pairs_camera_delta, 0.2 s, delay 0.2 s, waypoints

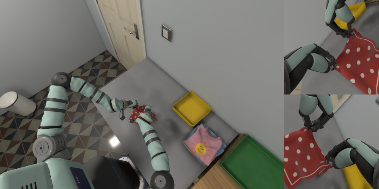R 40 130 909, 12 45 89, 21 -88 42, 0, tips 13 36 103, 19 44 105, 4 44 104. L -49 92 940, 17 42 89, -81 57 -12, 0, tips 13 -42 102, 18 -48 106, 3 -37 101. Base. Camera 983, -11 -47 -88

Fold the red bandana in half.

R: position x=+0 y=-5 z=-9 thumb thumb_x=+4 thumb_y=+23 thumb_z=-12 index index_x=-3 index_y=-15 index_z=-7 middle middle_x=+0 middle_y=-6 middle_z=-4 | L: position x=-2 y=-5 z=-9 rotation rx=+0.5 ry=+0.7 rz=-0.5 thumb thumb_x=+3 thumb_y=-19 thumb_z=-11 index index_x=-1 index_y=+21 index_z=-10 middle middle_x=+0 middle_y=+1 middle_z=-1
